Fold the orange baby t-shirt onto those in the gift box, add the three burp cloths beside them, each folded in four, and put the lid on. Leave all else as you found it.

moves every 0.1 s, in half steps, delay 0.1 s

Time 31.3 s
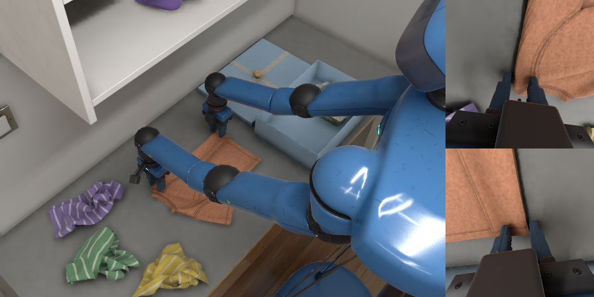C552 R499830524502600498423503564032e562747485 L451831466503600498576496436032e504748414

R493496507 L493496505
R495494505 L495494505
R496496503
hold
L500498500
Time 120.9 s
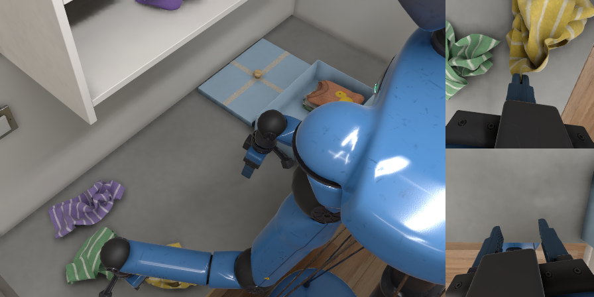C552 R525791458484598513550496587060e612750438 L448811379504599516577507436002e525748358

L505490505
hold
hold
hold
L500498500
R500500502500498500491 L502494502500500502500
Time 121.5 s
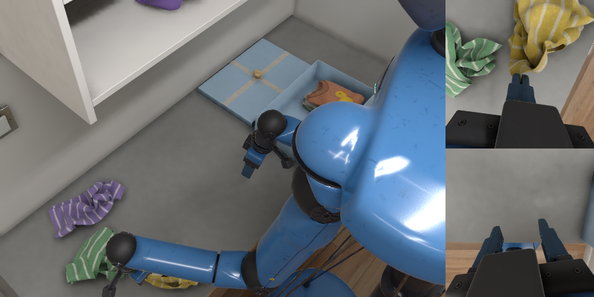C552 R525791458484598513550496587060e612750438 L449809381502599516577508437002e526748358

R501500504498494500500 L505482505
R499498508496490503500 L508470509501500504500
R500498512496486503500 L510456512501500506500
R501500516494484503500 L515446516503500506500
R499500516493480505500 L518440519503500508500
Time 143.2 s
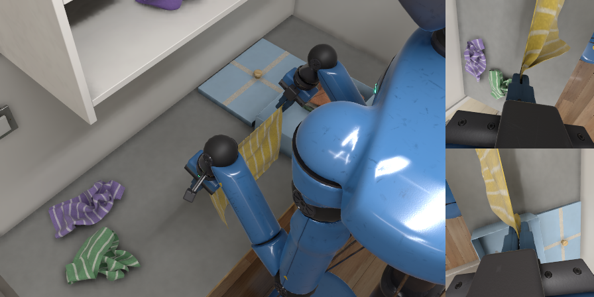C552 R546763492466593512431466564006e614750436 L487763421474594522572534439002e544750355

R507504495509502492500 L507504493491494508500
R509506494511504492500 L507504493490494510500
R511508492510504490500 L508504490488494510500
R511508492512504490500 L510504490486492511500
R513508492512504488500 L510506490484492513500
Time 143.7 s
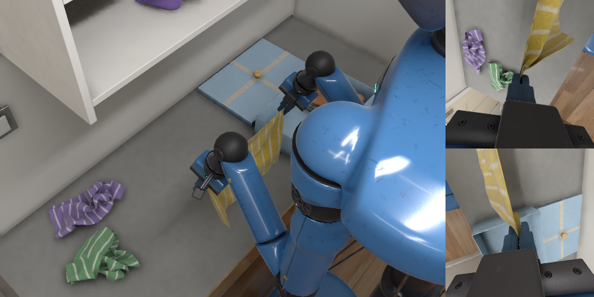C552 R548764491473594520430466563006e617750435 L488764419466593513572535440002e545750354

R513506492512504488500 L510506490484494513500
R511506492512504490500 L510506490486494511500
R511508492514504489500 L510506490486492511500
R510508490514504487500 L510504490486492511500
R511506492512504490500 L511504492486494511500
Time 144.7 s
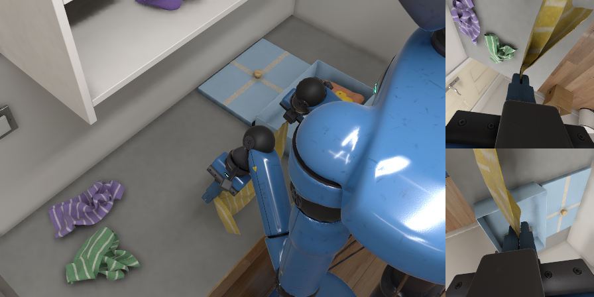C552 R554768486494590543428466561006e624749433 L494767415448584486572534440002e544750354

hold
hold
hold
L500498500500500502500
L500500500503504504500
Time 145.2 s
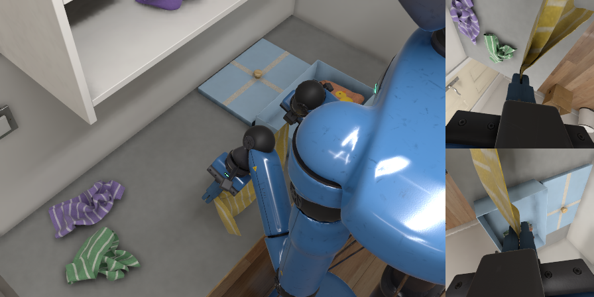C552 R554768486496589545428466561006e625749433 L494767415448584486572534440002e544750354

R498500500 L498500500505508505500
R498500500498498500500 L498500498505510507500
L496500501508514511500
L496500501510516512500
R498498500500500502500 L496500501513518514500
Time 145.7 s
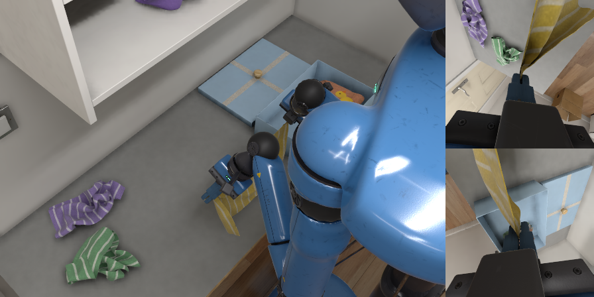C552 R554769486495590544428467561006e624749433 L493767415442581494565541436002e546750348

R498500500498500502500 L496500503513518514500
L496500503513518514500
R498500500498498502500 L496500503513520514500
L496500503513520514500
L496498501513520516500
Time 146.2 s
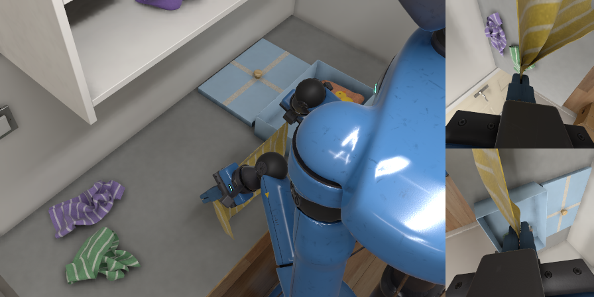C552 R553769486493590543428466560006e624749433 L492767416432572516545557432002e550747331

R498498502 L498498500513518516500
R498498502498500500500 L498500502513518514500
L496500503511520514500
R498500500498498502500 L496498503511520516500
L498498502513520516500
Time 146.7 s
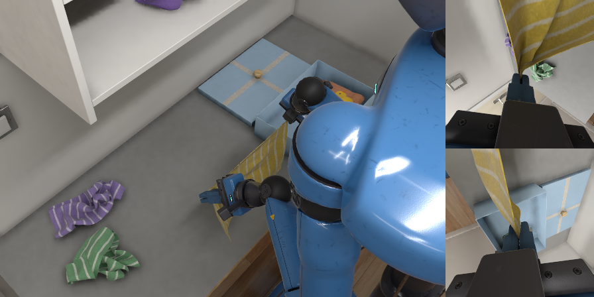C552 R553769487493591542428466561006e624750433 L491767416428559536524570433002e554742318

R500500500 L500498500513518514500
R500500500498500500500 L500498500513518514500
R498500502 L500498502513520514500
R498500502498498502500 L500498502513520514500
L500498502510516512500
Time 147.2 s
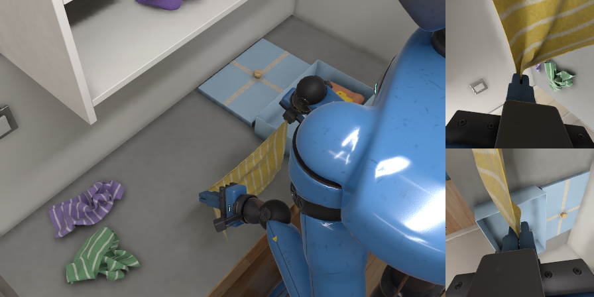C552 R553769487491591541428466561006e623750433 L491766417429545553504579438002e560737311

R500500500 L500498500510514510500
L500498500508512509500
L500500500505510507500
R498500500
hold
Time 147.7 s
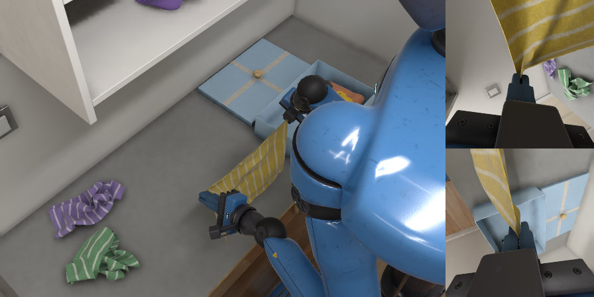C552 R553769487490591540428466560006e624750433 L491766417432534565489583445002e570734310

hold
hold
hold
hold
R495498505498500500500 L495498505
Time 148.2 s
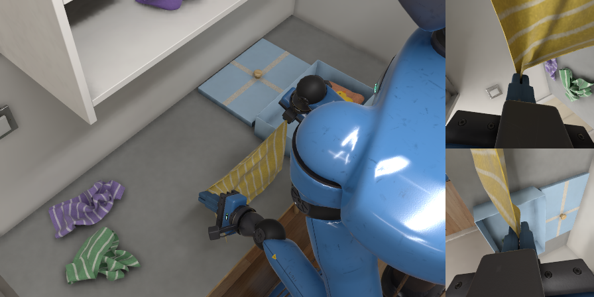C552 R552769487490591540428466560006e624750433 L491766417433534566488583445002e570734311

R488498512 L488498510500500502500
R479500518 L481500516
R474502523498500500500 L475500521
R470500526 L472500523
R469500528498500500500 L470500524
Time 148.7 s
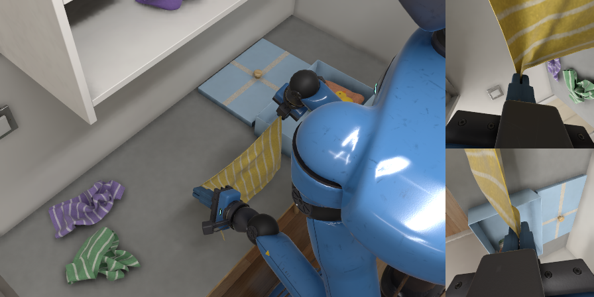C552 R547769492490592538428467561006e616750436 L485766422432533566488583446002e570738318

R469500528498498500500 L470500524
R469498528498498500500 L470500526
R466498527498500500500 L468498526
R466500527498500500500 L468498526
R467500529496500499500 L468500526
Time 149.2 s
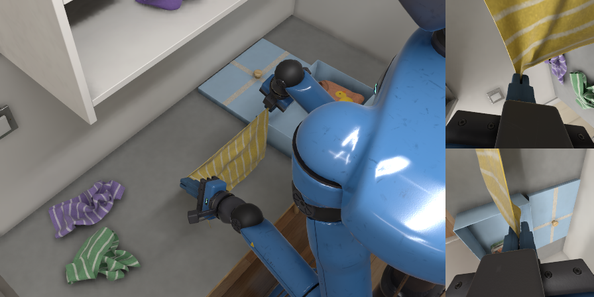C552 R537769500490593536427468561006e605750442 L476766429432533566488583446002e566743328

R467500529 L469500528
R463502531498500498500 L465502531
R459504534498498498500 L461504532
R459506534497498496500 L459506534
R463508531497500496500 L461508534
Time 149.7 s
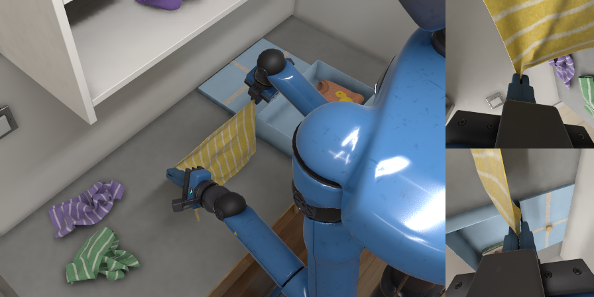C552 R527770509492594533426472561006e593747450 L466767438432533566488583446002e558748339

R468510526497500496500 L468510526
R477510518497500496500 L477510518
R495508505497500496500 L493508505
R511508492498500498500 L511508492
R526508477498500498500 L528508477
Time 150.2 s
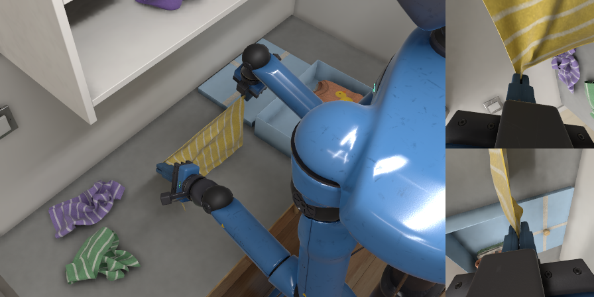C552 R522773513495595531425476562006e588745454 L461770442432533566488583445002e554749344

R537510469 L537510469
R539514466500500498500 L537514469500500498500
R535516471498500498500 L533518471497500496500
R530520474498500498500 L530520474495500495500
R528524477497500496500 L528524477495500493500
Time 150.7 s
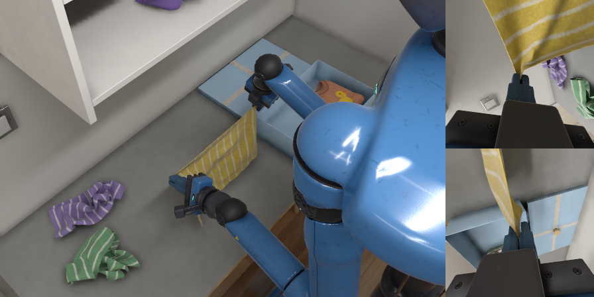C552 R532777504496596529425478563006e598749447 L471774433433536565490582444002e562746334

R527526479 L527526479495500493500
R525526479 L525526479495500493500
R525528479500500498500 L525530479495500495500
R525530479498500498500 L523532482495500495500
R523534480498500498500 L521534482495500495500
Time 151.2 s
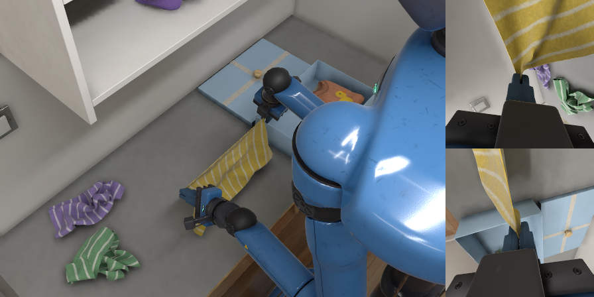C552 R539784499498596528425480563006e605750443 L478781428435543563494580440002e564744330

R521536482 L521536482495500495500
R521536482498500498500 L521536482495502495500
R521534482498500498500 L521536482497500492500
R523534482497500496500 L521536482495500493500
R523532482497500496500 L521534482495500495500
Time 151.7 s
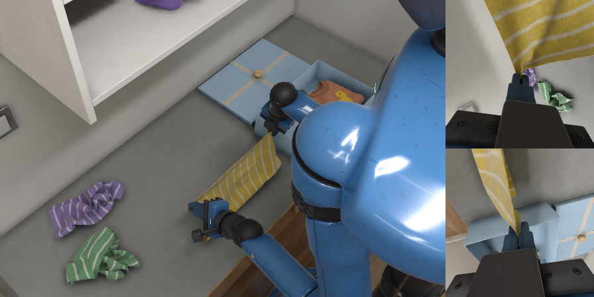C552 R545795493500597526425483563006e613750438 L484792423439550561499577436002e567742325

R523532482497500496500 L521534482495500493500
R521532482497500496500 L521534482495500493500
R519532482497500494500 L521532484495500495500
R517528485495500497500 L518528487495500495500
R516522487495500497500 L514522487495500495500
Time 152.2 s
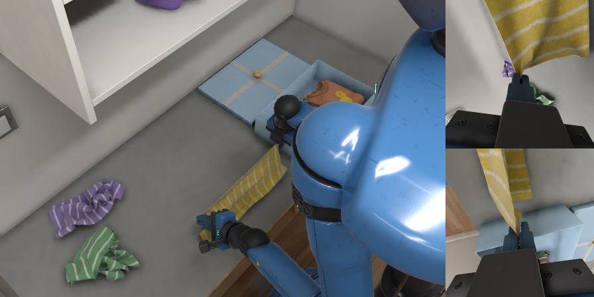C552 R551804489504597523424488564006e618750435 L489801418441556559503574433002e567741322

R510516490 L510516490
R505508495 L505510495498500498500
hold
hold
L500498500
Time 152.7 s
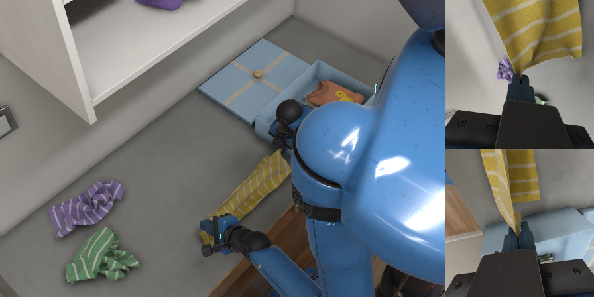C552 R552806487505597522424489564006e619750434 L491804417442558558504573432002e567741322

hold
hold
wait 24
R504500497 L505500495500500498500
R509500492 L512502490497500496500
R514500487 L517502485497500496500
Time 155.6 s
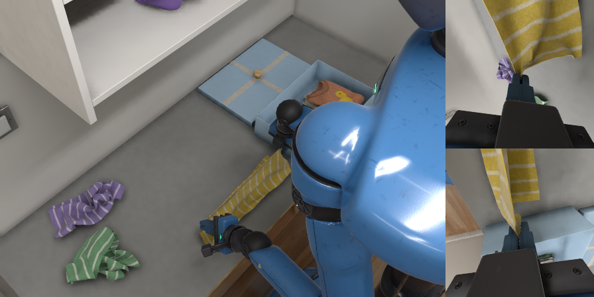C552 R553806487505597522424489564006e620750434 L492804416443559557505573431002e568740321

R517500485500500498500 L521500482497500496500
R521500484 L525500479495500495500
R521502484 L527500479495500493500
R521502484 L525500479495500493500
R517500485 L523502480495500495500
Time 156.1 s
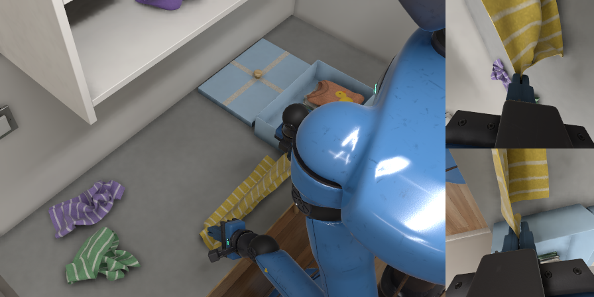C552 R558806483506597522424490564006e626749431 L498804411446564555509569429002e569737315

R516500487 L517502485497500496500
R511500492 L514502489497500496500
R507502495 L507500495
hold
hold
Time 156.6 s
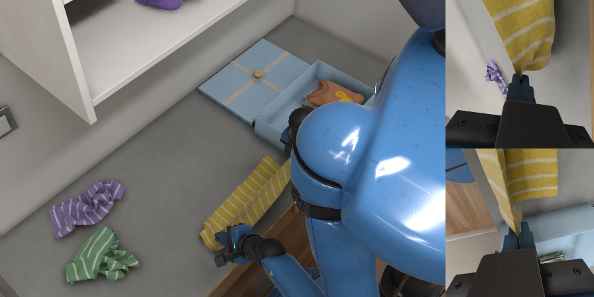C552 R561806480506597522424490564006e628749430 L502804408448566554511567427002e568735312

hold
hold
R495500505 L497502505497498496500
R489502508500498498500 L492504510495498495500
R486504513498498498500 L484506513490500492500
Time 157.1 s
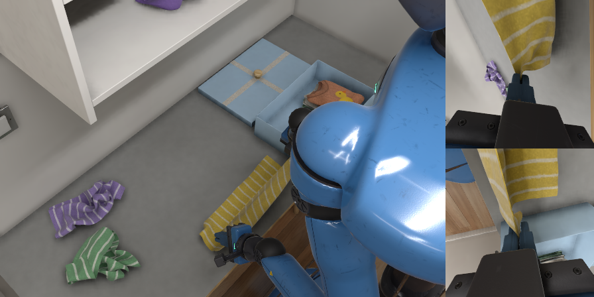C552 R561806481506597522424490564006e628749430 L501804408448567553512567427002e568736312

R484506515 L481508516490500488500
R481510518496500499500 L479510520489500486500
R481512518495500497500 L479512520487500486500
R481512518495500497500 L481514520487500484500
R481512518496500499500 L481516518487500484500
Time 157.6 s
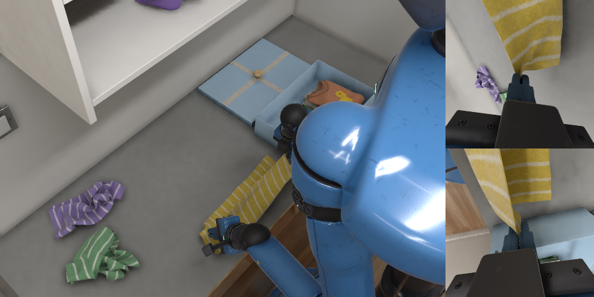C552 R556809485508598519423494564006e619750434 L496807413457578545519557420002e566742325

R481514518496500499500 L481516516485500484500
R481514516493500497500 L481516516485500486500
R483516515493500497500 L481518518487500486500
R483518515495500497500 L481522518487500484500
R483522515495500497500 L483524515487500484500
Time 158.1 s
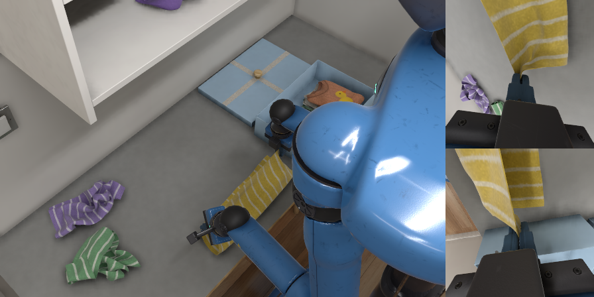C552 R551813490510599513423499564006e611750439 L490812418469589535527543414002e558748339

R484522515493500495500 L484524515487500484500
R486522513493500495500 L484526513487500484500
R486524513493500497500 L486526513487500484500
R488526512493500497500 L488526510487500484500
R490526510493500495500 L490526510487500484500
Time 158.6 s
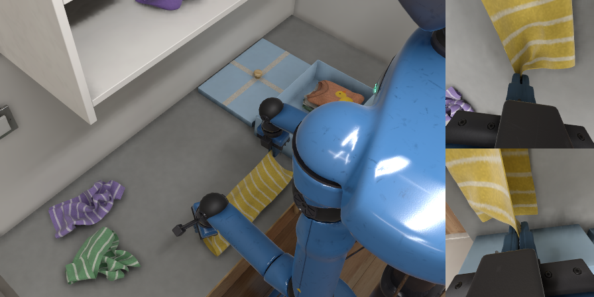C552 R546820494514599507423506564006e603749445 L486820422483596524532528409002e548750351

R491526508493500495500 L490528510485500484500
R491528508491500496500 L489530508485500486500
R491528508491500496500 L491528506488500488500
R493524507493500495500 L495524505490500488500
R497518505495500497500 L497520505492500489500
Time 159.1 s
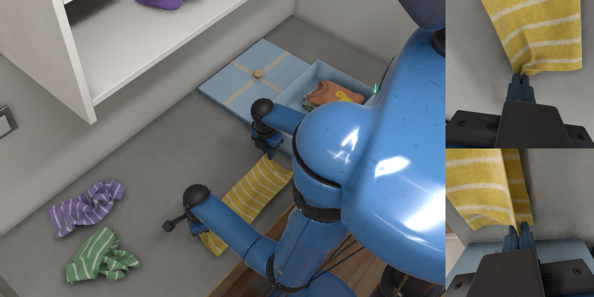C552 R544827496518598500424514563006e596748450 L484827424496599512534513407002e539750360

R498514502496500499500 L498514502495500493500
R500508500 L500506500497498496500
hold
L500500500
hold
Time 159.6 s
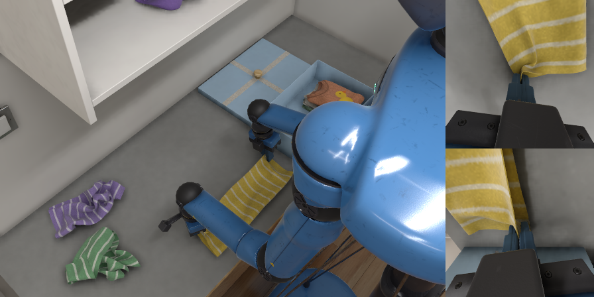C552 R543831496520598497424517563006e592747453 L483831425502600508536507407002e535749365

hold
hold
R506502497500502498500 L503502495500502500500
R509504492 L505504493
R507502493 L503504493
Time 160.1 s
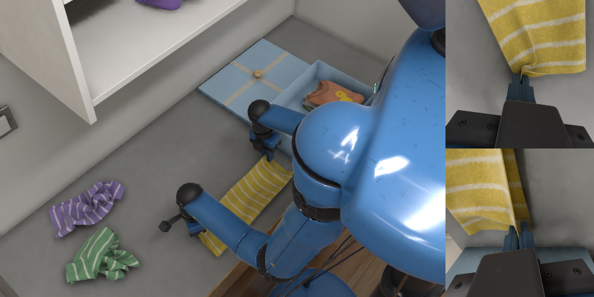C552 R544831496521598497425518563006e593747453 L484831424502600508535507407002e536749364

hold
hold
hold
R499498504500500500524 L498498500498502500524
R496498509 L494496499
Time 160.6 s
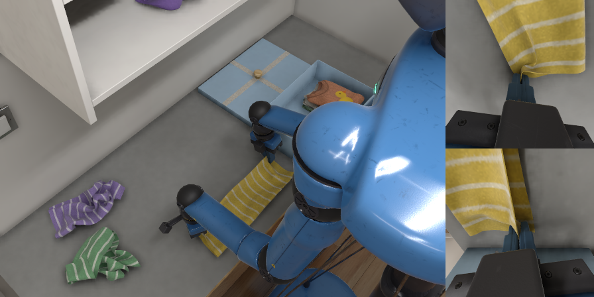C552 R545831495521598497425518563006e593747452 L484831424502600508535507406002e536749364

R494498509500500502500 L491496498500500500500
R496496509 L493496497
R496496509 L494496499
R495496507 L492496499
R497498505
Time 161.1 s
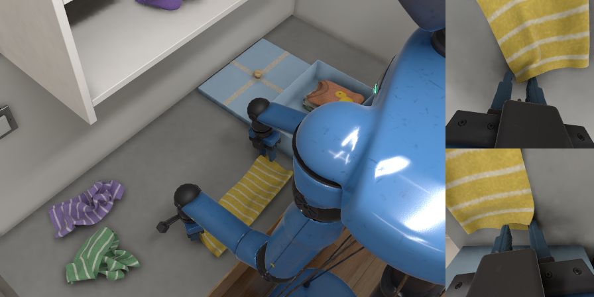C552 R543830498520598497425517563030e591746454 L482830423502600508534507406026e535749364

hold
R500500500
hold
R500496498498500502514 L500496500500500500540
R498484498499504506500 L496482499498496500540
R493468497500508512500 L493466497496490499540
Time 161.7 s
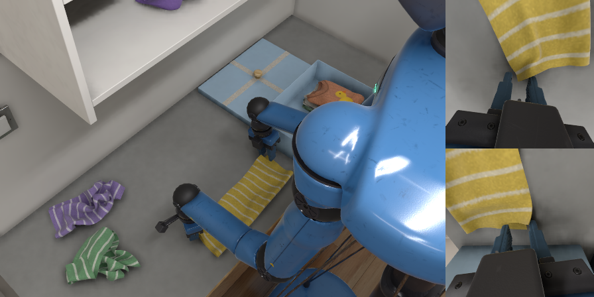C552 R543830498519598497424517563030e592746454 L481830423502600508534507406026e535749365

R491456496499510516500 L489452494495484497540
R491450494499514518500 L484446493495480497540
R490460490501516514500 L482452491495478497540
R489474486499520508500 L479460488496474499537
R489480484501522504500 L479466486498472500500
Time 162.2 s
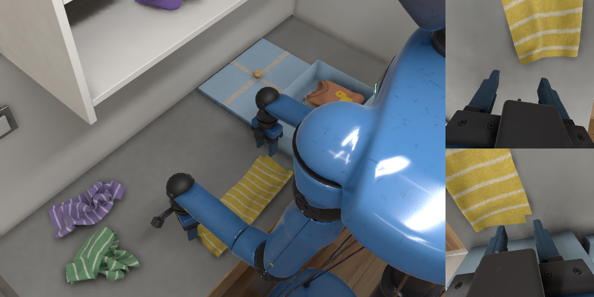C552 R540819496504600496432506573044e599749449 L477817421503600504551502414078e533749365

R490484481500522502500 L479470486500470500500
R490486477500522502500 L479474484498468500500
R489486474502524502500 L479474484498468502500
R491486471502526502500 L478476482500468502500
R491488471502526502500 L480480481500466502500
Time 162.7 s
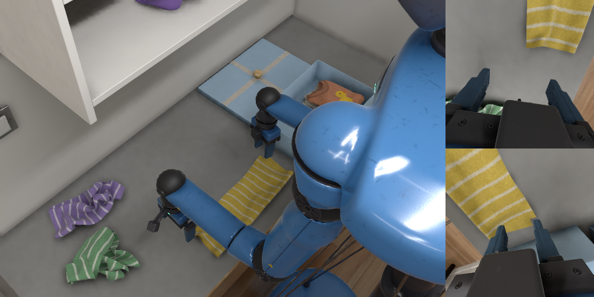C552 R537814490501600496450504586044e602749446 L471809417501600504574502433094e533749364

R489490472502526502500 L478482482498466502500
R490492469502526502500 L478482482498468500500
R490494469502526500500 L478484482498468500500
R490494469502526500500 L478486482498468502500
R490494469502524500500 L478486482500468502500
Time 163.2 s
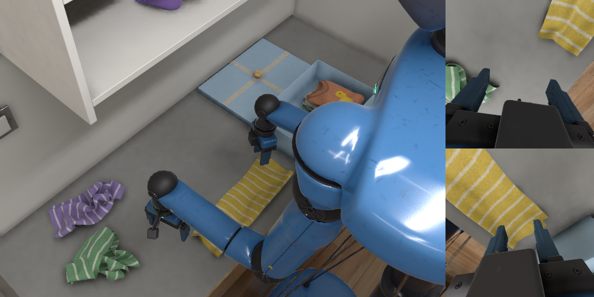C552 R535812483500600498470501596044e604750443 L466805412499600503590502457094e531749364

R490496469500524500500 L480486481500468500500
R489498472500524500500 L481486483500470500500
R491500473500522500500 L481488485500472500500
R491500475500522500500 L481488485500472500500
R490500477500524500500 L483488485498470500500
